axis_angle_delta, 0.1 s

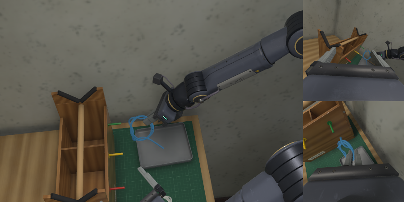R 553 171 933, 52 42 -75, 48 -86 -15, 6. L 357 426 1089, 96 -19 -20, -13 -95 28, 110. Camera -74 674 2007, 49 -41 -77, -70 -72 -6

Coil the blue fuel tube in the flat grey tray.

right position: -1.3 -0.7 -0.9; rotation: -0.38 0.80 -0.46 9.2; gripper: 0.6
left position: 0.0 0.0 0.0; rotation: 0.87 -0.49 -0.03 0.1
